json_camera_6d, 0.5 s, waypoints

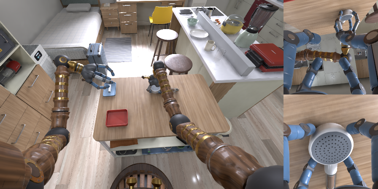R 120 -60 1090, 1 47 88, 78 -56 29, 94, tips 0 -57 179, 57 0 179, 0 57 179, -57 0 179. L -220 -99 834, 82 30 49, -38 -35 85, 65, tips 0 42 179, 42 0 179, 0 -42 179, -42 0 179. Base. Head 2 53. Camera 861, 0 -60 -80
{"right": {"position": [0.120, -0.060, 1.090], "rotation": [-0.628, -0.682, 0.374, 0.778, -0.559, 0.287], "gripper": 0.094, "thumb": [0.000, -0.057, 0.179], "index": [0.057, 0.000, 0.179], "middle": [0.000, 0.057, 0.179], "ring": [-0.057, 0.000, 0.179]}, "left": {"position": [-0.220, -0.099, 0.834], "rotation": [-0.433, 0.885, 0.170, -0.384, -0.352, 0.854], "gripper": 0.065, "thumb": [0.000, 0.042, 0.179], "index": [0.042, 0.000, 0.179], "middle": [0.000, -0.042, 0.179], "ring": [-0.042, 0.000, 0.179]}, "base": [0.000, 0.000, 0.000], "head": [0.030, 0.919]}

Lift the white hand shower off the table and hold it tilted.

{"right": {"position": [0.120, -0.069, 1.079], "rotation": [-0.628, -0.682, 0.374, 0.778, -0.559, 0.287], "gripper": 0.072, "thumb": [0.000, -0.028, 0.168], "index": [0.015, 0.000, 0.162], "middle": [0.000, 0.015, 0.162], "ring": [-0.015, 0.000, 0.162]}, "left": {"position": [-0.220, -0.099, 0.834], "rotation": [-0.433, 0.885, 0.170, -0.384, -0.352, 0.854], "gripper": 0.064, "thumb": [0.000, 0.042, 0.179], "index": [0.043, 0.000, 0.179], "middle": [0.000, -0.042, 0.179], "ring": [-0.043, 0.000, 0.179]}, "base": [0.000, 0.000, 0.000], "head": [0.031, 0.916]}
